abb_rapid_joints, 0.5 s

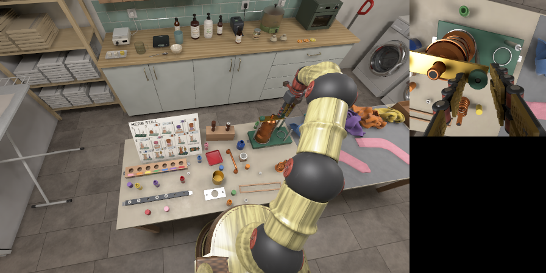R joints 25 43 22 60 0 55 133, 707 -309 1088, 0 0 -100, 38 -93 0, 38. Torso joints 417. Base. Camera 51 185 1895, 53 -2 -85, -3 -100 0
MoveAbsJ [24.6,42.8,21.8,59.9,-0.2,55.0,133.4], vmax, fine, tool0;
g_MoveTo 37.7;
Set_torso [416.8];
Set_base [0.0,0.0,0.0];

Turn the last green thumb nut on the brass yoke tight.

MoveAbsJ [24.5,43.1,21.6,59.6,-0.3,55.6,70.5], vmax, fine, tool0;
Set_base [0.0,-0.1,0.0];
